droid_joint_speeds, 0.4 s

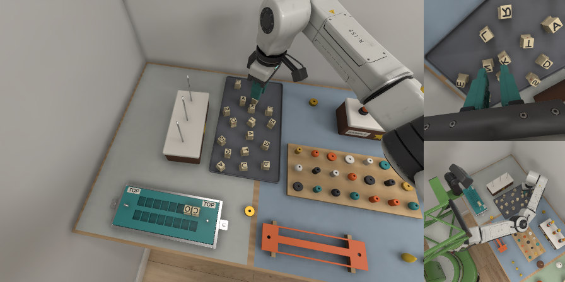R joints 18 64 -68 60 -123 94 150, 911 145 880, -1 0 -100, -91 42 1, 21. Torso joints 450. Base. Head 11 64. Camera 503 207 1349, 43 8 -90, 19 -98 0

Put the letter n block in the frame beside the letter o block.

[-0.06, -0.02, 0.00, -0.20, -0.02, -0.12, -0.11, 0.78, 0.000, 0.000, 0.000, 0.000, 0.00, 0.00]
